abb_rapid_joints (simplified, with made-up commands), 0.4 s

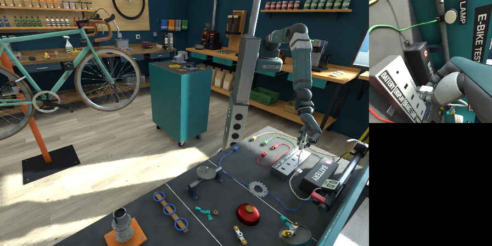R joints 88 70 72 -12 -52, 71 -735 105, -46 -39 -80, 66 -75 -1, 2, tips 17 35 124, 15 61 125, 6 45 62. Torso joints 857. Base. Camera -402 -1492 597, -8 87 -49, 99 11 2
MoveAbsJ [87.8,70.1,72.4,-12.5,-52.4], v10, fine, tool0;
g_MoveTo 2.5;
Set_thumb [16.6,35.4,124.5];
Set_index [15.4,61.0,125.2];
Set_middle [6.5,44.7,62.5];
Set_torso [856.9];
Set_base [0.0,0.0,0.0];

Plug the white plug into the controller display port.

MoveAbsJ [87.4,74.0,69.2,-13.3,-53.6], v80, fine, tool0;
g_MoveTo 0.0;
Set_thumb [17.9,47.2,120.8];
Set_index [17.4,49.0,121.4];
Set_middle [6.4,44.8,62.5];
